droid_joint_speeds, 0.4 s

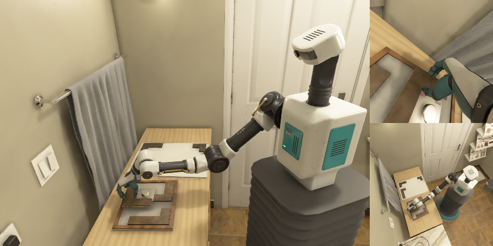R joints 40 11 57 0 -60 17, 643 -366 46, 1 2 -100, 94 -35 0, 37, tips 15 19 124, 24 71 125, 6 71 125, -10 43 56, -22 42 50. Torso joints 395. Base. Camera 608 564 861, -25 -86 -45, -95 30 -6

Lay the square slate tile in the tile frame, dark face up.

[0.01, 0.00, -0.03, 0.00, 0.02, 0.00, 0.76, 0.000, 0.000, 0.000, 0.000, 0.000, 0.000, 0.000, 0.000, 0.000, 0.000, 0.000, 0.000, 0.000, 0.000, 0.000, 0.000, 0.000, 0.000, 0.000]
